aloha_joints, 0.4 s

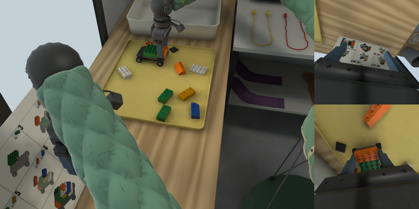R joints 112 60 -112 109 -81 84 -127, 732 -360 59, 0 0 -100, 12 99 0, 62. L joints 119 51 -99 96 109 -101 45, 774 321 288, 0 0 -100, 0 100 0, 110. Torso joints 452. Camera 539 631 780, 15 -67 -73, -98 -20 -3
[2.070, 0.895, -1.728, 1.674, 1.899, -1.768, 0.787, 1.00, 1.961, 1.046, -1.963, 1.901, -1.411, 1.459, -2.216, 0.57, 0.452]

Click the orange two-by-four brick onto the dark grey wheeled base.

[2.069, 0.894, -1.728, 1.673, 1.899, -1.768, 0.787, 1.00, 1.954, 1.048, -1.963, 1.901, -1.416, 1.454, -2.218, 0.46, 0.451]
